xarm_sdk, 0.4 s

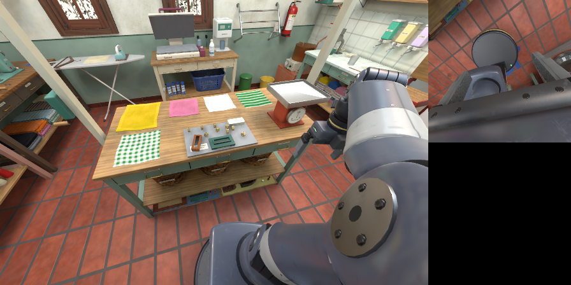R 311 -157 334, 0 0 -100, 0 -100 0, 110. Base. Camera 15 155 699, 67 3 -74, 5 -100 0
arm.set_servo_cartesian([311.3, -156.8, 333.5, -179.9, -0.2, 0.0])
arm.set_gripper_position(850)
base.move(0.0, 0.0, 0.0)

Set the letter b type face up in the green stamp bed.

arm.set_servo_cartesian([314.3, -154.8, 332.7, -180.0, 0.0, 0.0])
base.move(77.4, 41.9, 0.0)
